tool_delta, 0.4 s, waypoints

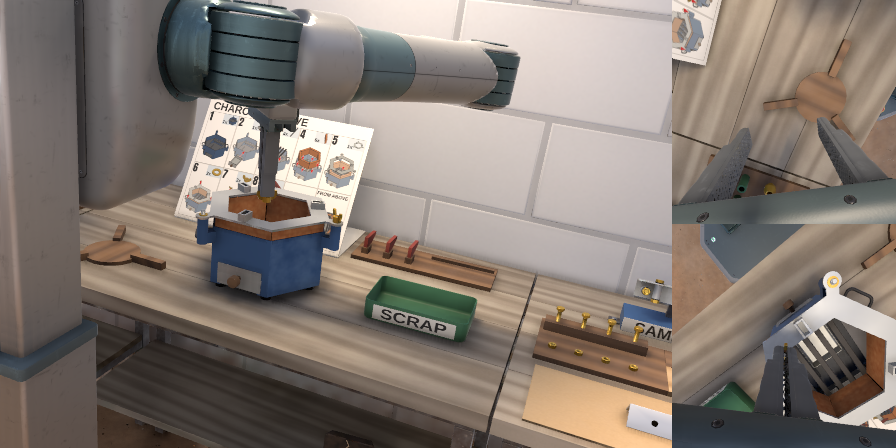R -84 373 1141, 1 100 0, -38 1 93, 3. L -406 402 1349, 0 100 0, 14 0 -99, 82. Base. Camera 589, 4 35 94, 99 -11 0

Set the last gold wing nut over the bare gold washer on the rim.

R600550472499501469497 L499500500 B500500500
